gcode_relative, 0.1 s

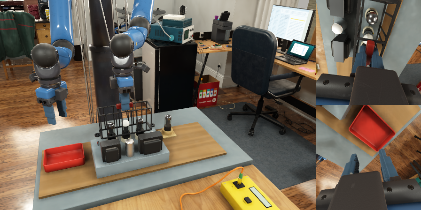R 558 -318 189, 0 0 -100, 73 -68 0, 45. L 605 -86 213, -1 0 -100, -100 6 1, 14. Base. Camera 1378 -296 634, -81 36 -46, 40 92 2

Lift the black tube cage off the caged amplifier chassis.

T2 G91 G1 X1.2 Y3.2 Z17.6 A0.0 B0.0 C0.7 S0.0
